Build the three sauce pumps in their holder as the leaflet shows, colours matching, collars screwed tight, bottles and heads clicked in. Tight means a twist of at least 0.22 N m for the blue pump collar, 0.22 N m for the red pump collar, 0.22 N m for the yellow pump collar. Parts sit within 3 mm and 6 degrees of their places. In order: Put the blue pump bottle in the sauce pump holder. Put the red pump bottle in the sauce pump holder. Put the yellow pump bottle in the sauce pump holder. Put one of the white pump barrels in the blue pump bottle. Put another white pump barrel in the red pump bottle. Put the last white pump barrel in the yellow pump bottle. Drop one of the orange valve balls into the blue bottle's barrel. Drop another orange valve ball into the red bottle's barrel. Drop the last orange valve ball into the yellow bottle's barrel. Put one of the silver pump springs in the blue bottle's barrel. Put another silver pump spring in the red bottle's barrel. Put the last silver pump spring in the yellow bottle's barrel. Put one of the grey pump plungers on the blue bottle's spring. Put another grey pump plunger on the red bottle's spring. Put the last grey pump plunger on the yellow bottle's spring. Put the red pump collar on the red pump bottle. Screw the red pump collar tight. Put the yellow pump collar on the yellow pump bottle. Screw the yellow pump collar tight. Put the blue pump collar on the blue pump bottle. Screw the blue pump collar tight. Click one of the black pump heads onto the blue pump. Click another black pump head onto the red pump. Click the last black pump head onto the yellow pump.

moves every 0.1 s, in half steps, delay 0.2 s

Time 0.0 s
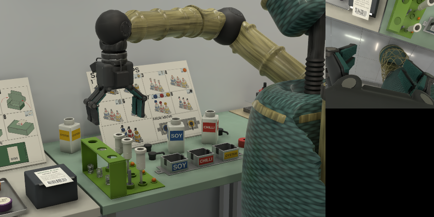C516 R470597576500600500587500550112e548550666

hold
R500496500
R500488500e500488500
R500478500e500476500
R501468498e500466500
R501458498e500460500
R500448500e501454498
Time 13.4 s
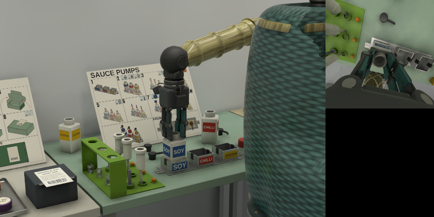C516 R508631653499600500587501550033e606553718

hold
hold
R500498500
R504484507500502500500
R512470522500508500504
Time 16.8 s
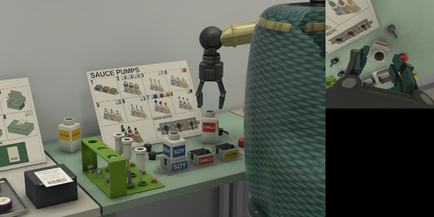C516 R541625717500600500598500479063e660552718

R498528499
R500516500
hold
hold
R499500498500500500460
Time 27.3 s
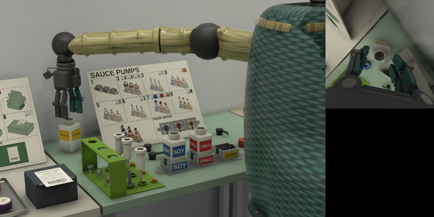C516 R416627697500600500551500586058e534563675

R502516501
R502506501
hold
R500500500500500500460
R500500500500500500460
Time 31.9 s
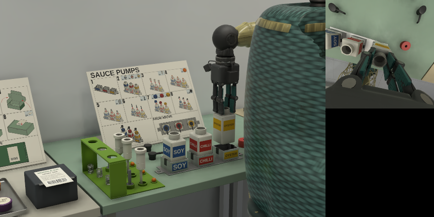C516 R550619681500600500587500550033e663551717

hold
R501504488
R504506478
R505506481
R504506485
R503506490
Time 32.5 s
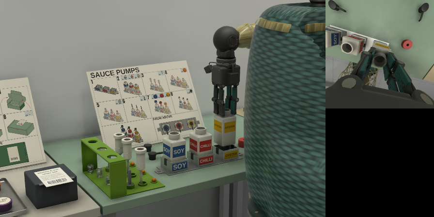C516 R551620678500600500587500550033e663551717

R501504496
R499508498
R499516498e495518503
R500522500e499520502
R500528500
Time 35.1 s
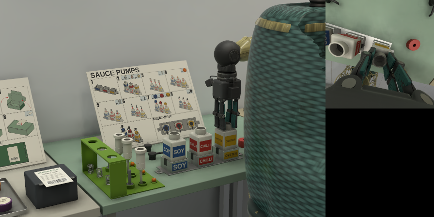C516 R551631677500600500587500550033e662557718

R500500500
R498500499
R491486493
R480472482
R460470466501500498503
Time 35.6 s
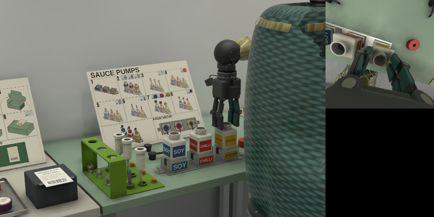C516 R551631677500600500586500551052e662557718

R440474449500500500504e416486511
R426482439e399492511
R423492434e384492504
R421496434e382492499
R421500434500500500504e385496496
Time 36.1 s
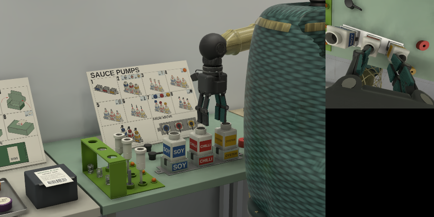C516 R536624665500600500586500551056e644552721

R421500434e384498490
R421502434e388496485
R421502434e395500482
R421500434e395502476
R424500432499502502500e396504470
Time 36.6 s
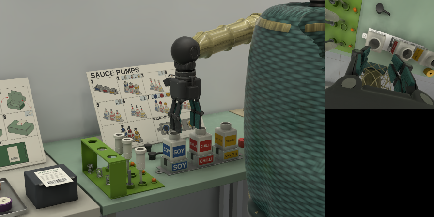C516 R515624647501600501586499551060e612551719

R424502432
R425504435499500502500
R428506440
R440506449
R451506459e442514471
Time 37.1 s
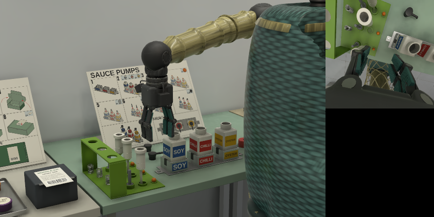C516 R496624631501600500587499550060e583551710

R465504471e462512481
R475504478
R486502490
R495500495
hold
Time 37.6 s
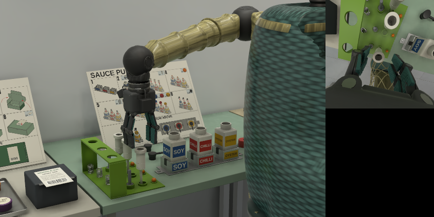C516 R482626620500600500587500550060e568552703

hold
hold
R502510501500500500490
R504522499500500500488
R502524499
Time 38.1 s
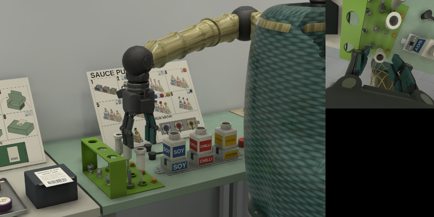C516 R482626620500600500587500550060e567552702

R500516500
R500510500
hold
hold
R500500500500500500460
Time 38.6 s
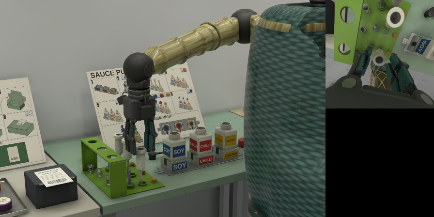C516 R483630620500600500587500550048e567555703

R500500500500500500460
R500500500500500500460
R500500500500500500467
hold
hold
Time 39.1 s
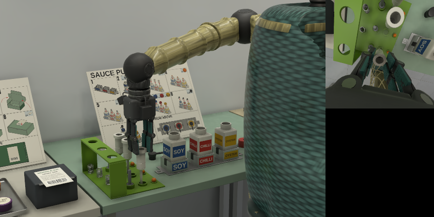C516 R483631620500600500587500550032e567555703

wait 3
R501484498
R501464498
R500440500
R501424502e510464501
R511426513
R521436527
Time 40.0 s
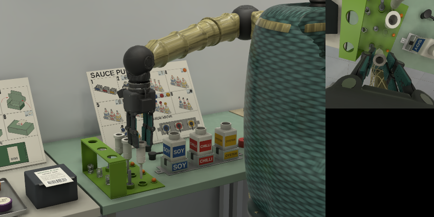C516 R483623620500600500587500550032e568550703

R535448545
R547458561
R554462572e585488537
R556462574e586490533
R555466570e589492532
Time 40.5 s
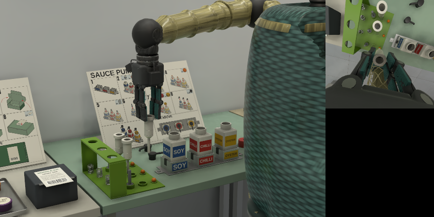C516 R490607630499600500587500550032e581542708

R552472567
R544480556
R533490545
R517506528
R506520514
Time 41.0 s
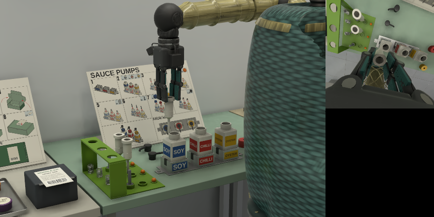C516 R505599648499600500587500550032e604540715

R498538506
R496548505
R496546505e498530506
R497532503e497524503
R499518502e499512502
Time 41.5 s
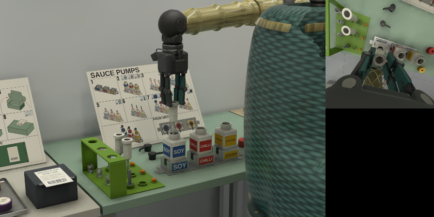C516 R507604652500600500587500550032e607543717

R500506500
hold
hold
hold
hold
hold
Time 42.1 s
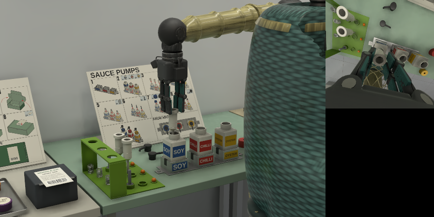C516 R507610653500600500587500550032e607547717

R499506502495500496507
R499512504488500492500
R501516504486500492500
R501514504490500493500
R499512502
R501510498
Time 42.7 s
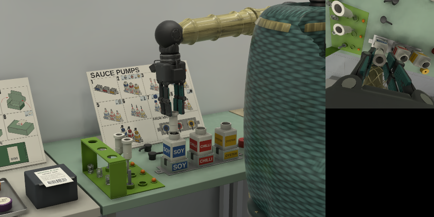C516 R507613654504600493587500550032e607550718

R501510496502500501500
R501512496503500503500
R502514494505500504500
R504516495507500504500
R503518497505500504500
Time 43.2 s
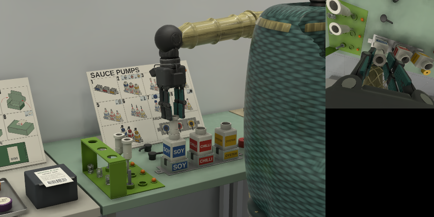C516 R507616654505600493587500550032e607552718

R503520497505500504500
R501526498505500504500
R501530496507500504500e498516501
R501528496507500504500
R501522498
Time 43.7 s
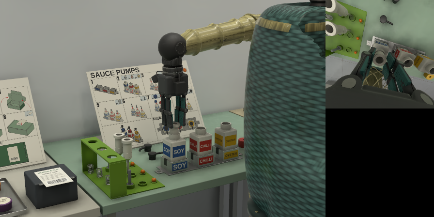C516 R508623653501600498587500550032e607553718

R500514500502500501500
R500508500
hold
hold
hold
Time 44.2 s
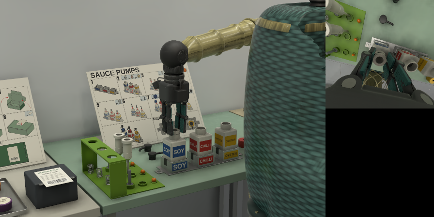C516 R508627652500600501587500550032e606555718

R500500500500500500515
hold
hold
hold
R492492498
R482480499
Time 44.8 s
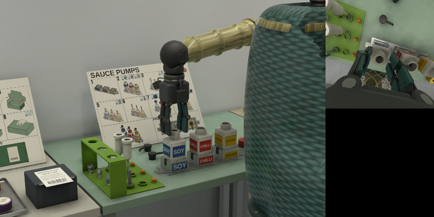C516 R508627653500600501587500550047e606556718

R461474499500500500506
R435476500
R415486501500500500509e433500481
R402496501e422508476
R402506501
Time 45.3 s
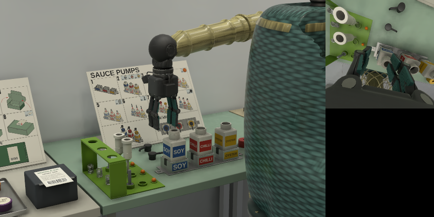C516 R497622653500600501587500550057e599553716

R404510500
R415514501499500502500
R429514501
R446512501499500502500
R460506501
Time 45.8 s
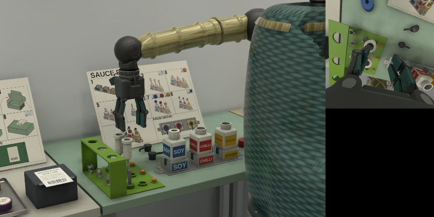C516 R474624653500600501587499550059e579555709

R475504499
R488502499
hold
R500500500500500500500
hold
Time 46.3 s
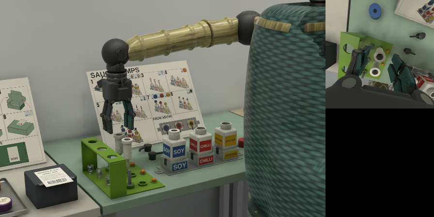C516 R464626653500600500587500550059e571556705

R500500500
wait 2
R502510501500500500491
R502520499500500500489e503518503
R502522499
R500518500
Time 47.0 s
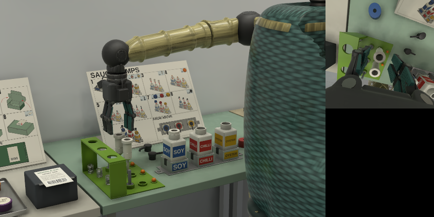C516 R464627654500600500587500550053e571557705

R500510500
R501504498
hold
R500500500500500500460
R500500500500500500460
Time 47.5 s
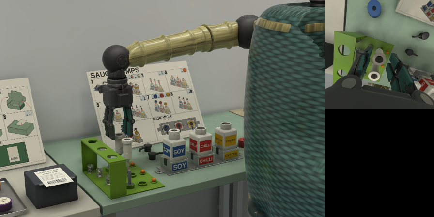C516 R464630653500600500587500550048e571560705

R500500500500500500460
R500500500500500500490
R500500500500500500490
R500500500500500500490
hold
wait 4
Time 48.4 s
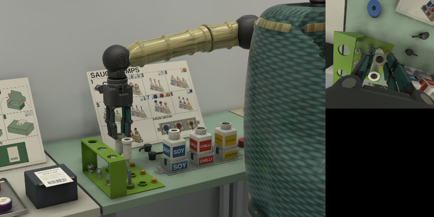C516 R464630654500600500587500550032e571560705

R499482498
R501462498
R502436499
R506420500
R520420504
R540434507e535470514
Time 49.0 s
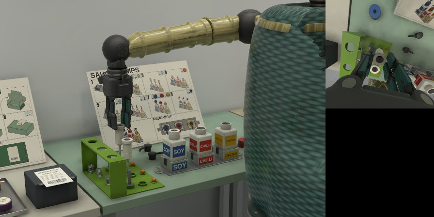C516 R464620654500600500587500550032e572555705

R565446512
R585452516
R593454518
R591456516
R591458516e585482524
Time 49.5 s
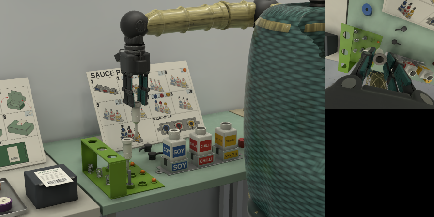C516 R481604656499600500587500550032e585546710

R593462518e589488523
R598474520e594490521
R600486520e596500519
R599502518e599510518
R595512519
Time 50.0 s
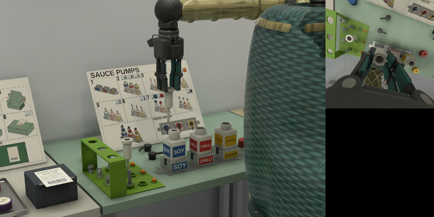C516 R504595660499600500587500550032e609541717

R579516516
R561518511
R538522507
R517526505
R502540507
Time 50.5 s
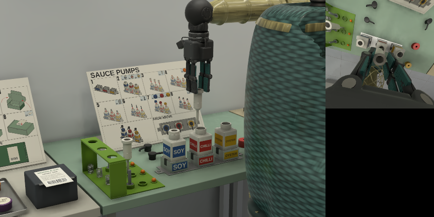C516 R527597665499600500587500550032e633543720

R496550507e500534506
R496546505
R499536504
R500520500
R498506499
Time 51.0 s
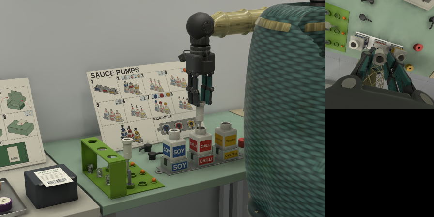C516 R529609666500600500587500550032e635549721

hold
hold
hold
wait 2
R499504498493500496507
R499510498488500492500
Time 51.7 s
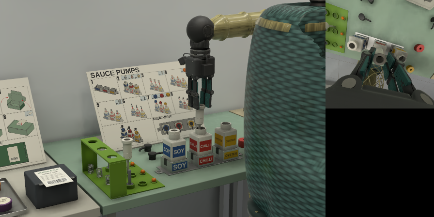C516 R529611667500600500587500550032e635551721

R498514499488500492500
R500516500490500493500
R500514500
R501512498
R501510496
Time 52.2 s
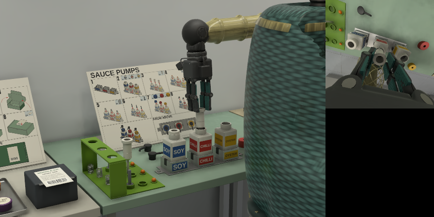C516 R528613666506599491587500550033e634554721

R503510497504500501500
R504514495505500504500
R502516494507500504500
R502518494505500504500
R501520496505498504500
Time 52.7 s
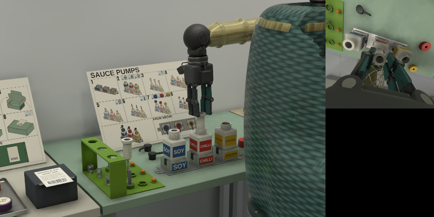C516 R529617666505600493587499550033e634555721

R501526496505500504500e498516499
R501530498507500504500e501520502
R501528498
R501522498504500501500
R501516498504500501500
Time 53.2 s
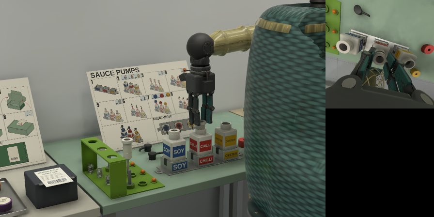C516 R529623665501600499586500550033e634558721

R500508500
hold
hold
hold
R500500500500500500514
hold
